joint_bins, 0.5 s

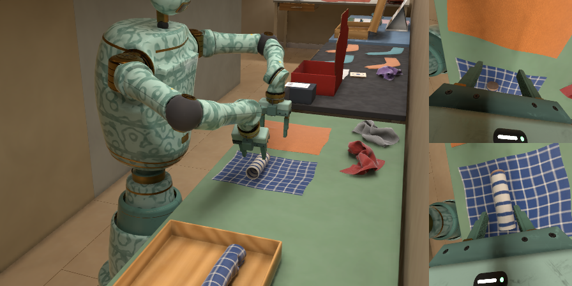R joints 92 39 -103 115 -110 54 -29, 420 -40 875, 0 51 -86, 100 0 0, 56. L joints 97 41 -102 115 111 -95 11, 436 163 881, 0 0 -100, 100 -3 0, 75. Torso joints 287. Base. Camera 805 -1463 1512, -32 87 -38, 94 34 0

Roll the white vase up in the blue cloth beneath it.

160 109 105 166 90 187 177 97 127 107 119 161 114 131 183 109 128 128 128 128
